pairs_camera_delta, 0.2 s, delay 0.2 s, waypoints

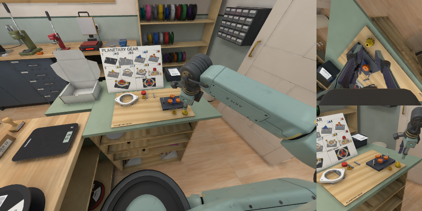R 145 -4 531, 15 41 90, -54 80 -27, 28. Camera 491, 0 -71 -70

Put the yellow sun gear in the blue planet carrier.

position x=+5 y=+4 z=+21 rotation rx=-6.9 ry=-2.2 rz=+2.2
